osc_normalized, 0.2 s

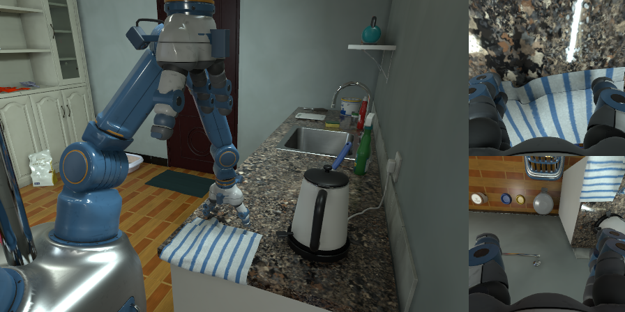R 376 44 465, 0 0 -100, 0 100 0, 115, tips 0 -72 116, 15 70 117, -15 70 117. L 260 434 47, -1 13 -99, 99 -11 -3, 111, tips 0 68 116, 15 -66 118, -15 -66 118. Camera 571 -297 551, -34 87 -36, 93 37 2

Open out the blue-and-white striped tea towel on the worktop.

[0.000, 0.000, 0.000, 0.000, 0.000, 0.000, -1.00, 0.000, 0.000, 0.000, 0.000, 0.000, 0.000, 0.000, 0.000, 0.000, -0.047, 0.006, -0.059, 0.012, -0.007, -0.010, -0.83, 0.000, -0.017, 0.003, 0.000, 0.016, 0.003, 0.000, 0.022, 0.002]
